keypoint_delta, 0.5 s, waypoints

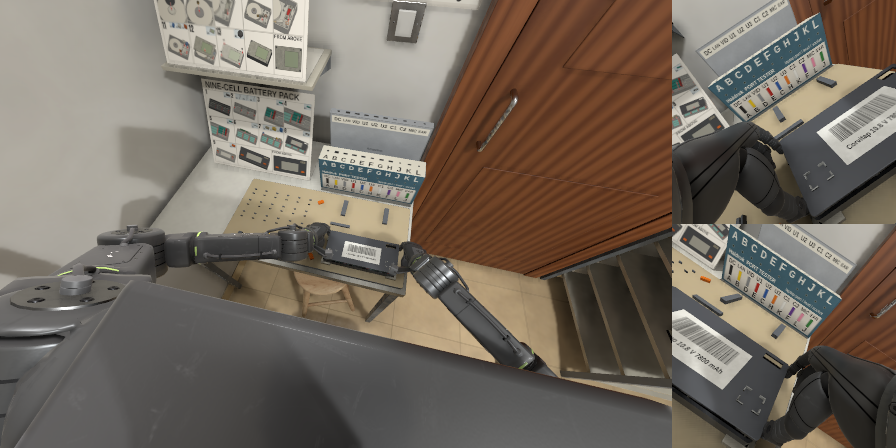R 193 645 247, -18 98 5, 24 0 97, 40, tips 10 4 104, 12 76 105, 5 37 61, -8 34 54, -18 33 49. L -33 645 302, 18 98 -5, -24 0 -97, 41, tips 12 -3 104, 13 -76 105, 5 -37 62, -8 -34 56, -18 -33 50. Base. Head 12 60. Camera 695, 0 87 50, 100 0 0

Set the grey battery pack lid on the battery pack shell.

R496505498503500506501499498t503500501i501500500m500500500r500500500l500500500 L499506499504501507502500498t504500500i501500500m500500500r500500500l500500500 B500500500
